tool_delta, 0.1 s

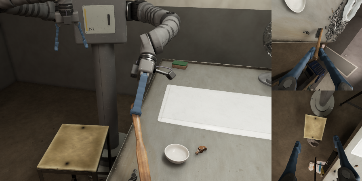R -309 331 1043, 0 100 0, 97 0 26, 124. L -1 395 586, -22 65 -73, 7 -74 -67, 12. Camera 1442, 0 48 88, 100 0 0

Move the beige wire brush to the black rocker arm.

R500500500 L513482486492486511488
